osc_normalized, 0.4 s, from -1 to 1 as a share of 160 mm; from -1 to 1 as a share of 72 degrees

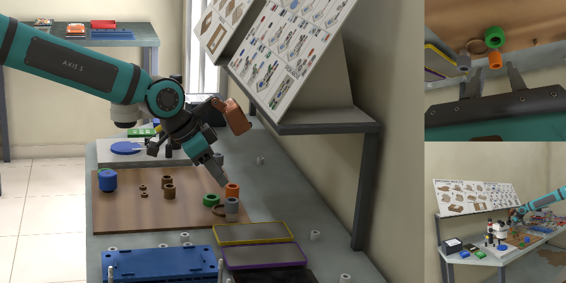R 708 -129 81, 56 -19 -81, 32 95 0, 42. Camera 51 -1216 637, 47 81 -35, 87 -49 4

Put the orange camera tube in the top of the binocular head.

[0.127, -0.042, -0.181, 0.000, 0.000, 0.000, 0.23]
